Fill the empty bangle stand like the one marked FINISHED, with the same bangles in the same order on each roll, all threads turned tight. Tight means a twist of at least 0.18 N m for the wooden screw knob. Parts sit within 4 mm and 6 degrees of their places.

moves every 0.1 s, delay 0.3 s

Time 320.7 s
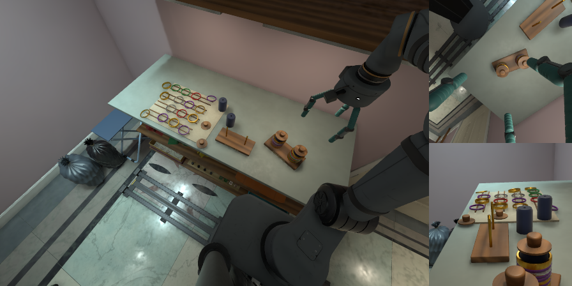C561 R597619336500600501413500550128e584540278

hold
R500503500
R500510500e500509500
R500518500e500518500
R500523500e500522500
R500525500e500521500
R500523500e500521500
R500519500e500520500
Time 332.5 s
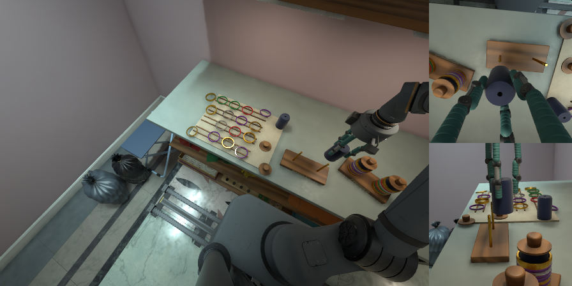C561 R630652326500600500405500470053e607551279

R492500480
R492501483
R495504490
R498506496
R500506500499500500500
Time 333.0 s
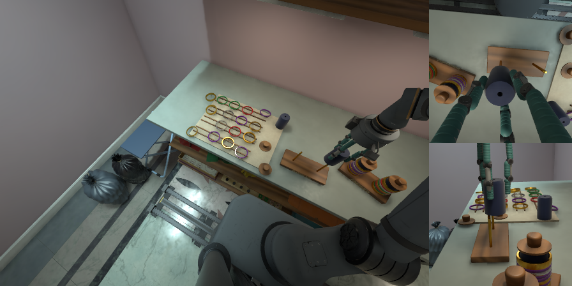C561 R627652319501600500404501470053e605548273

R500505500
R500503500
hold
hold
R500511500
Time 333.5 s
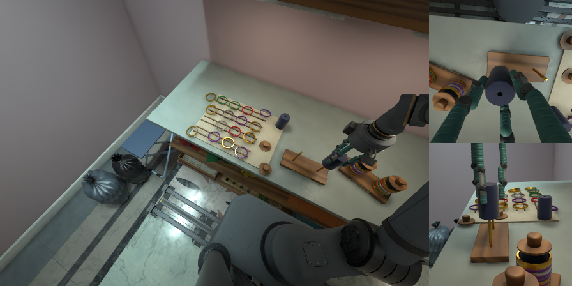C561 R626655317501600499404500470053e605548274

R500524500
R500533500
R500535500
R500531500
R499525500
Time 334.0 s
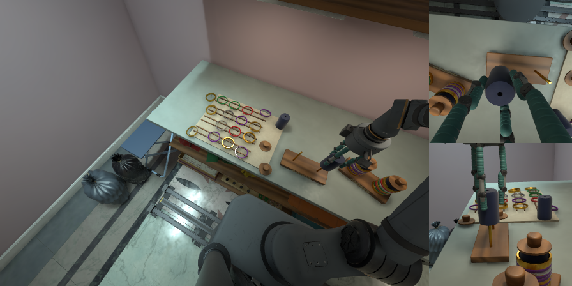C561 R626662317501600499404500470053e607552278

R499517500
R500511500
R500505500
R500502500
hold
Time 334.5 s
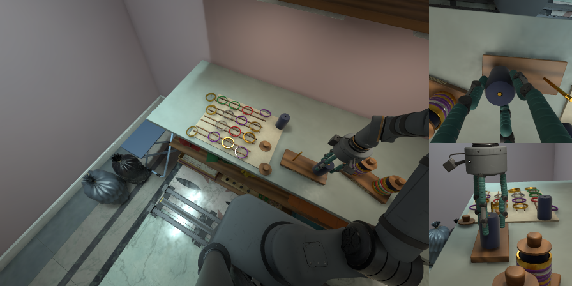C561 R626677317501600499404501470053e610558284

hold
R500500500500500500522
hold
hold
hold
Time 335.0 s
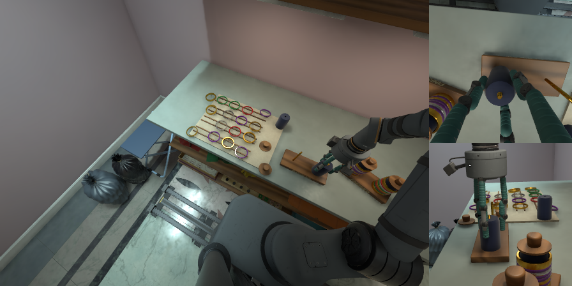C561 R626678317501600499404501470055e610558285

hold
hold
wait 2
R500487500
R499474501
R496465508
